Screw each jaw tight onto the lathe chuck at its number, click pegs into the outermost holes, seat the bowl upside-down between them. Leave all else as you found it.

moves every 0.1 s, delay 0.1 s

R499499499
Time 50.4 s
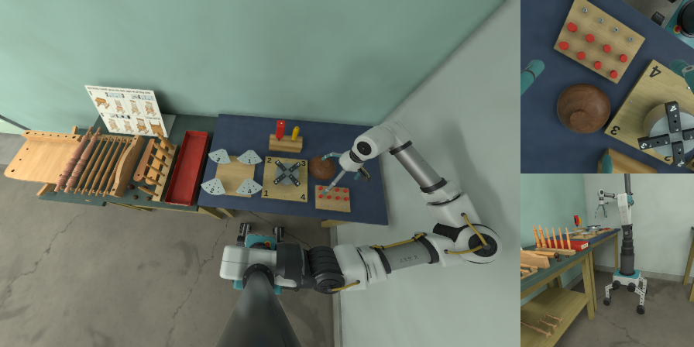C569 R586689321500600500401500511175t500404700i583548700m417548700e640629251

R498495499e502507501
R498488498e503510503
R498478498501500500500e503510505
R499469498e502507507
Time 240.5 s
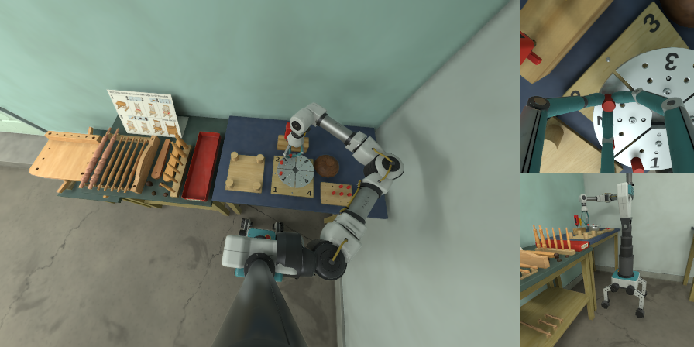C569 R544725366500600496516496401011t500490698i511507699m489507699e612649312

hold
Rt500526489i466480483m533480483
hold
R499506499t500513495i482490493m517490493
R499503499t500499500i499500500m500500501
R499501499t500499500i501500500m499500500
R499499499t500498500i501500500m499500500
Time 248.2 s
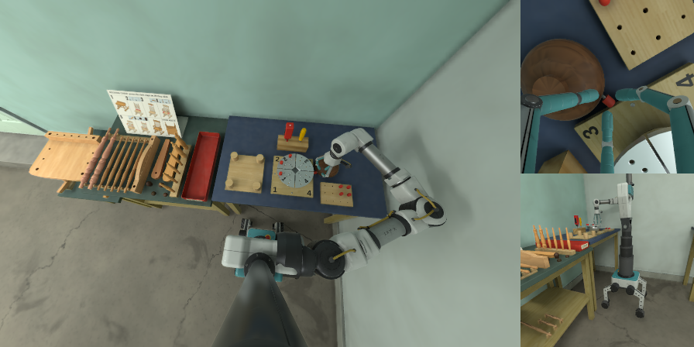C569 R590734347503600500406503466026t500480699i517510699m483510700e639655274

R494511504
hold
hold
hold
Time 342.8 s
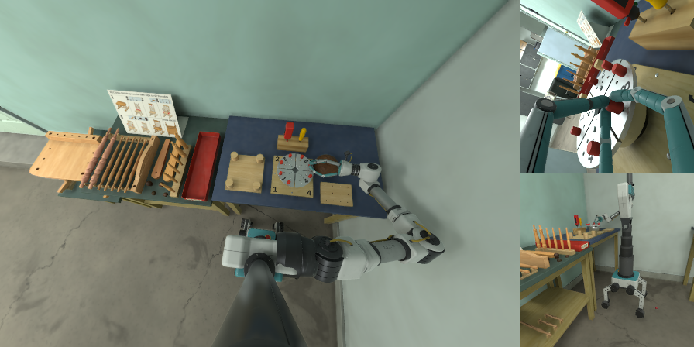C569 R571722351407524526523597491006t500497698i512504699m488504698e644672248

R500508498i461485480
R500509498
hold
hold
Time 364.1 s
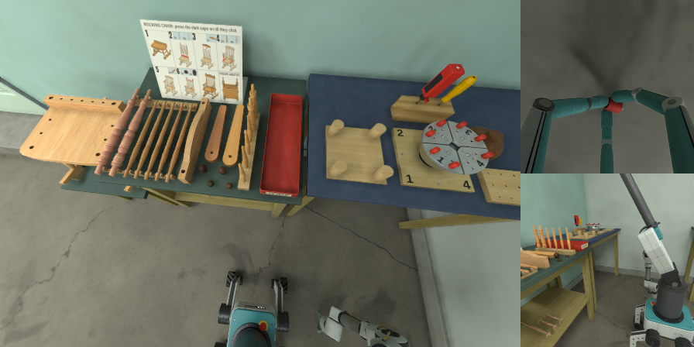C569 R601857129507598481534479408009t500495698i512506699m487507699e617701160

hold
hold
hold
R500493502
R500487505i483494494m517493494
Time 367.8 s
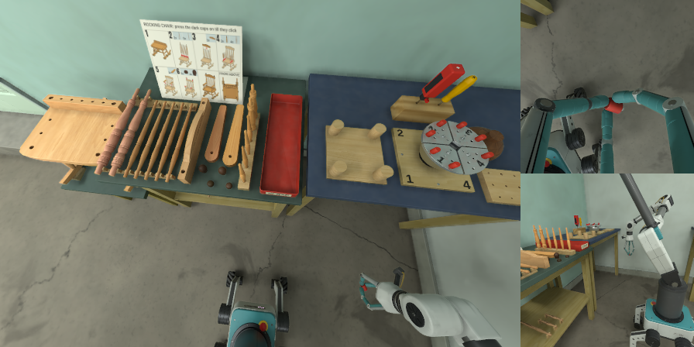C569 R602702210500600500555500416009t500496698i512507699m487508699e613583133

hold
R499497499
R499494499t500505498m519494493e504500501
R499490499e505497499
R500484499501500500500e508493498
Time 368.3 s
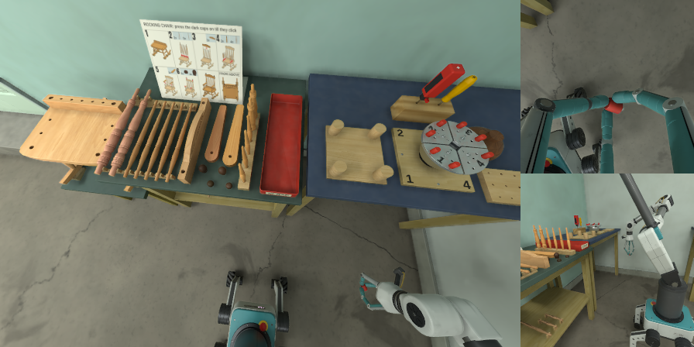C569 R602702210500600500555500416009t500496698i512507699m487508699e613583133

R500479499e510490498
R499474499e512486497
R499470499501500499500m519495493e513485497
R499466499e512483496
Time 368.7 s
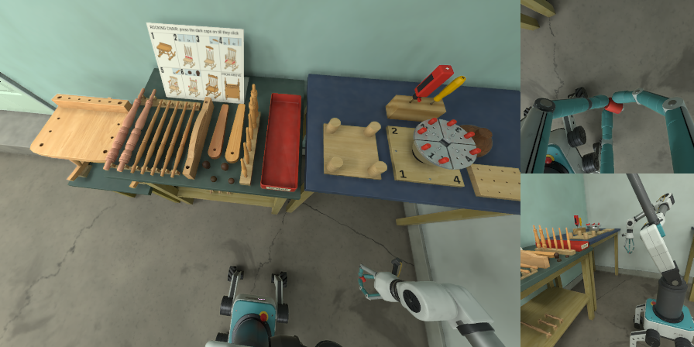C569 R603704219500600501555501416009t500496698i512507699m487508699e615588140

R499464499e512482495
R499466499t500505499e513483497
R499467500e513483498
R499469500e513484498
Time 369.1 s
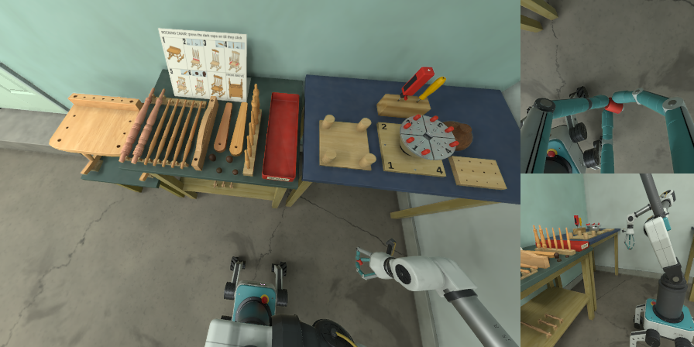C569 R605707234501600502555501416009t500496698i512507699m487508699e620595154

R499470500e512485499
R499472499e512486499
R499471499e511486498
R499472499e511486498
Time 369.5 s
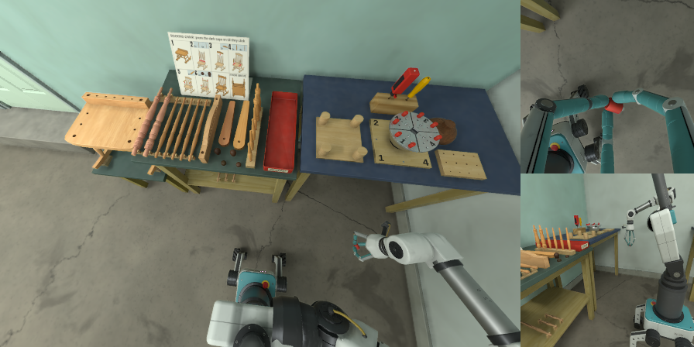C569 R606710249500600502555501416009t500496699i512507699m487508699e624601168

R499472499e511486498
R499472500t500504498e511487499
R499472500e510487499
R498472500e509487499
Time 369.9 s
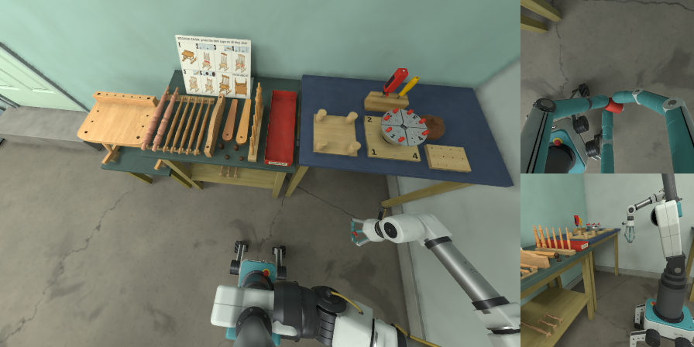C569 R608712263500600502555501416009t500496699i512507699m487508699e629607181

R498473499e509487498
R499472499e509487498
R499471499e509487498
R499471500e508487499
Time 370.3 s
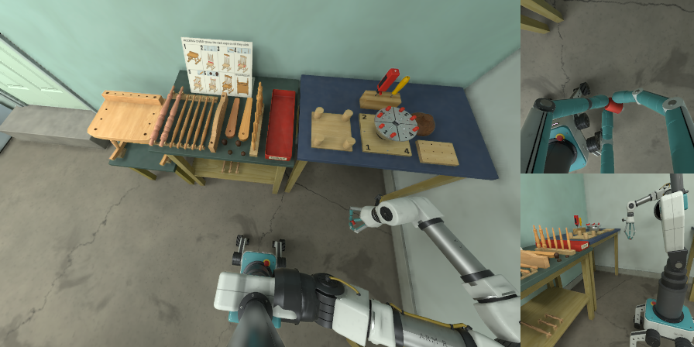C569 R609714276500600502555501416009t500496698i512507699m487508699e633613193

R499472500e507487499
R499473500e507487499
R499472499e507487499
R499469500e507486499
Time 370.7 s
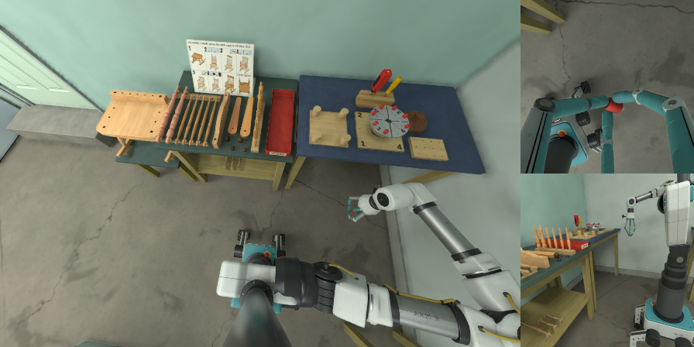C569 R610715287500600501555501416009t500496698i512507699m487508699e636618204

R498467500e506485499
R498468500e506485499
R498470500499500500500e505485500
R499473500m520495493e505487500
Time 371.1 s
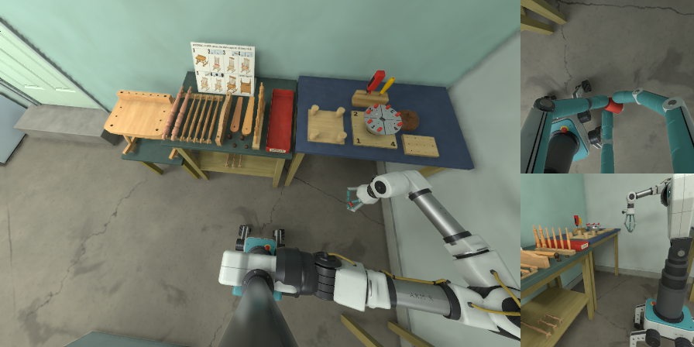C569 R611716298500600501555501416009t500496698i512507699m487508699e639624215

R499474500e504487500
R499474500e504487499
R499473499e504486498
R499472499e504485499
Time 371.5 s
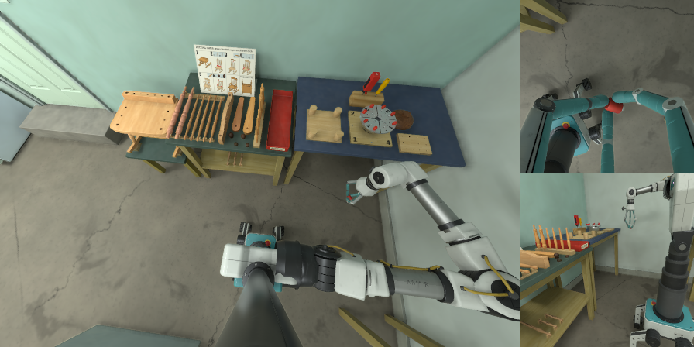C569 R612716306500600501555500416009t500496698i512507699m487508699e641628222

R498473500e504485499
R498476500e503485500
R498481500e503488500
R499487500e502493499
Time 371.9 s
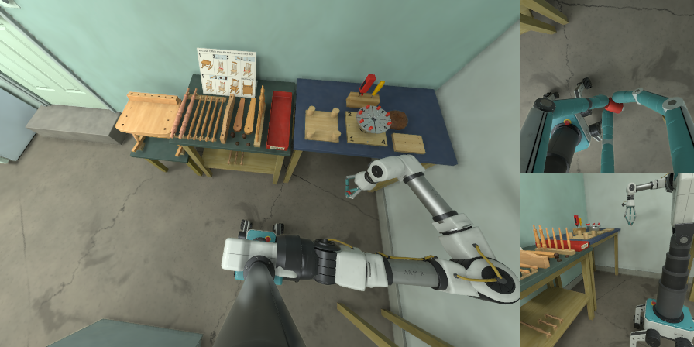C569 R613718312500600501555500416009t500496698i512507699m487508699e643633229

Re501496499
hold
hold
R498497500
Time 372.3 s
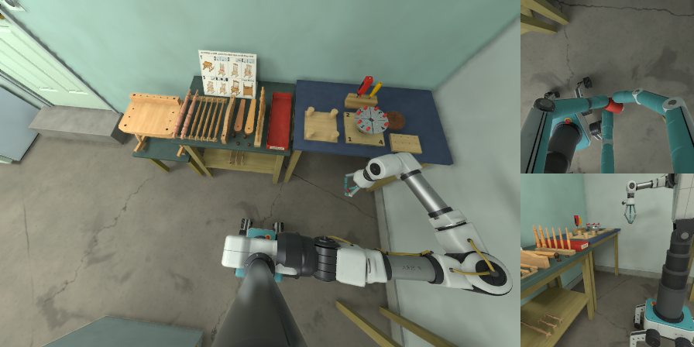C569 R613719315500600501555500416009t500496698i512507699m487508699e644636232

hold
hold
hold
B501499500
B504495500
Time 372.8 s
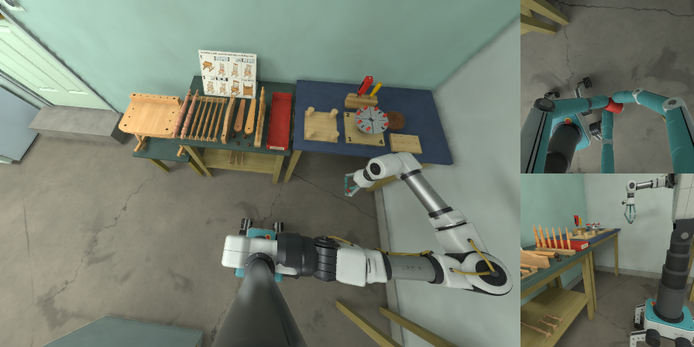C569 R613719315500600501555500416009t500496698i512507699m487508699e644636232

B508489500
Rm520494493 B513482500
B519475500
B524468500
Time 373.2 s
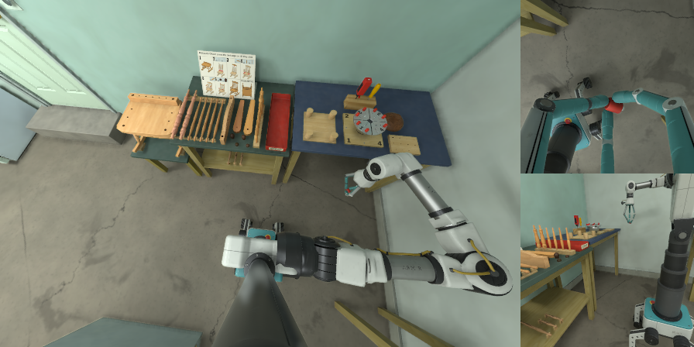C569 R615719315501600501555500416009t500496698i512507699m487508699e646636232

B528463499
B532458499
B536454500
B539450500
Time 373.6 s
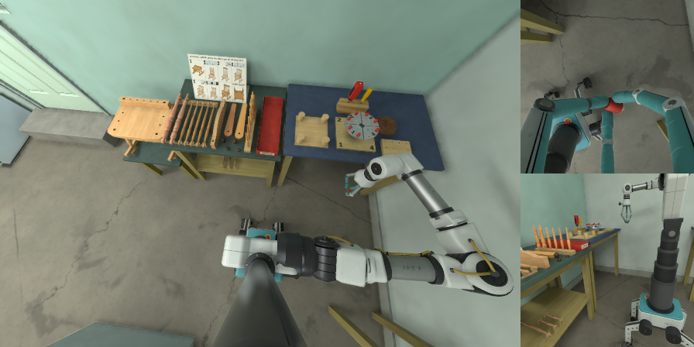C569 R615719315500600501555500416009t500496698i512507699m487508699e646635232

B541447500
B543444499
B545442499
B546441500
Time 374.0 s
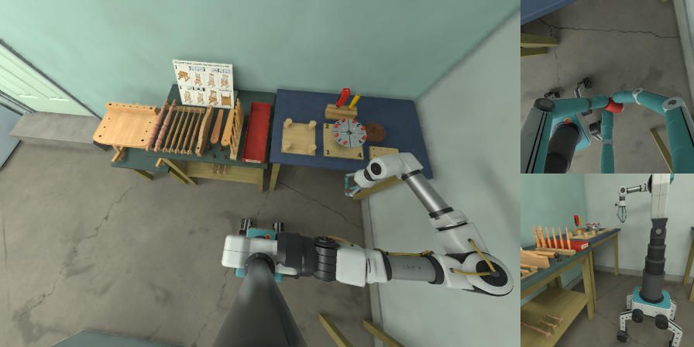C569 R614719315500600501555500416009t500496698i512507699m487508699e645635231

R499498499499500500500 B546440500
R498498499 B545440500
B544442499
B543445500
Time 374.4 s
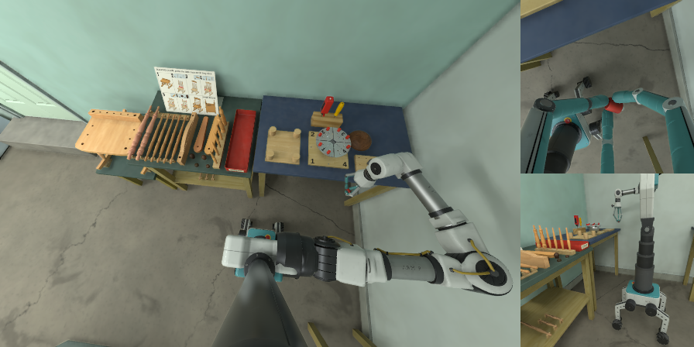C569 R614719314500600500555500416009t500496698i512507699m487508699e645636232

R497498500 B541448500
B538451500
B534455499
B531459499
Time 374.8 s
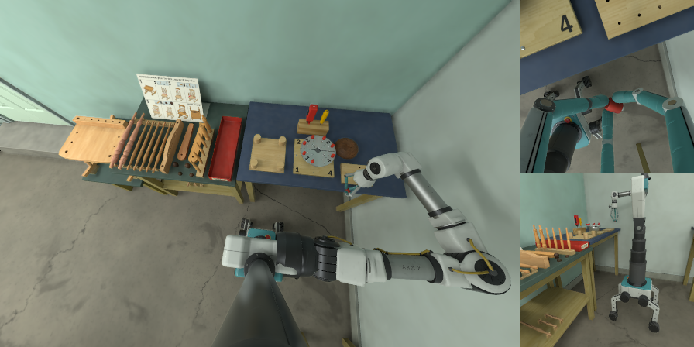C569 R612719314500600500555500416009t500496698i512507699m487508699e643636232

B527465500
B522471500
B517478500
B512484500
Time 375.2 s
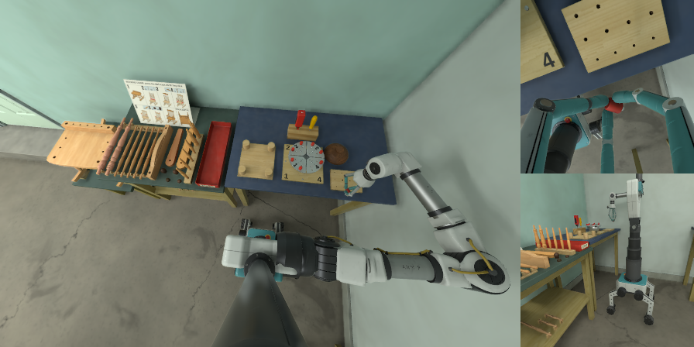C569 R611719314500600500555500416009t500496698i512507699m487508699e642637232

B507491500
hold
hold
hold
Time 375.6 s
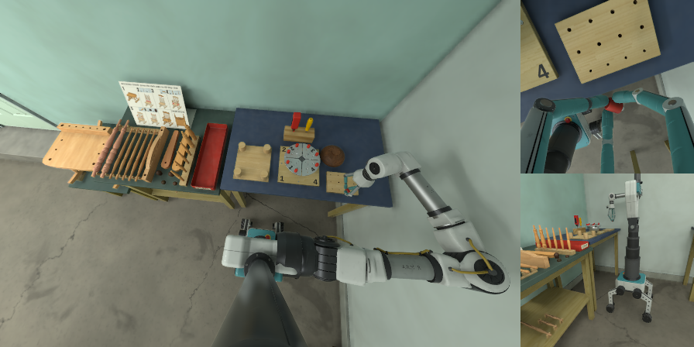C569 R611719314500600500555500416009t500496698i512507699m487508699e642637232

hold
hold
hold
hold
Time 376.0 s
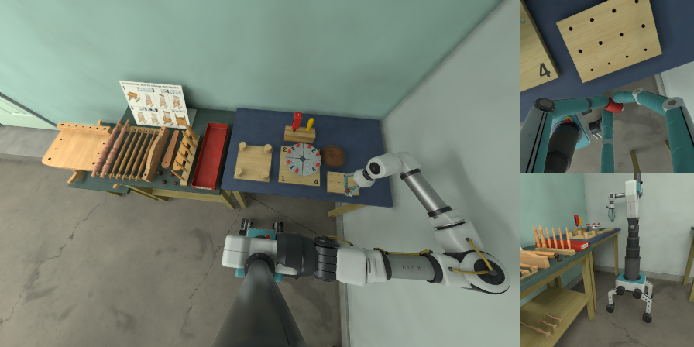C569 R613719315500600500555500416009t500496698i512507699m487508699e644637232

hold
hold
R498495500501500500500
R496490501502500501500
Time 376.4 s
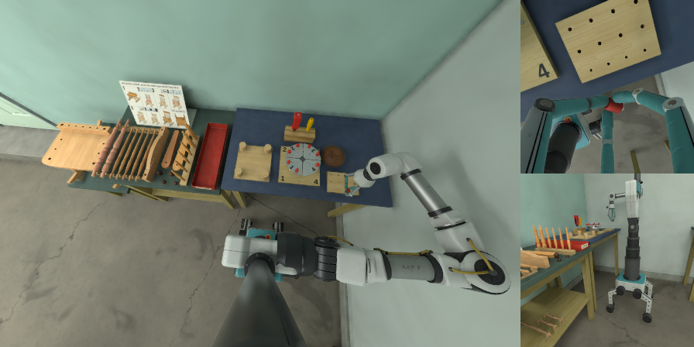C569 R613719315500600500555500416009t500496698i512507699m487508699e644637232

R491486503506501502500
R486484505510502504500
R480484508515503506500
R475485510519503508500
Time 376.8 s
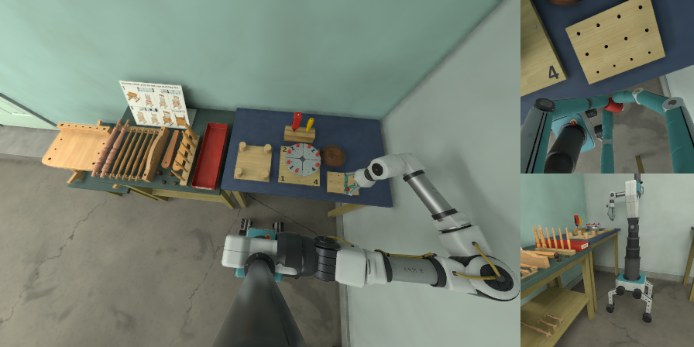C569 R610715316498600506554507416009t500496698i512507699m487508699e643633230

R471487511522503510500
R469489512523504511500
R468491512523504511500
R468493513524504511500
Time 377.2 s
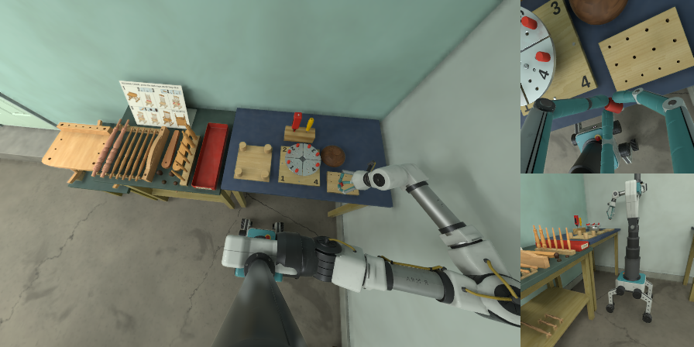C569 R601711322489595529549531418009t500496698i512507699m487508699e640625220

R468496514524503511500
R468498514524503512500
R468499514524503512500
R468500514524503512500
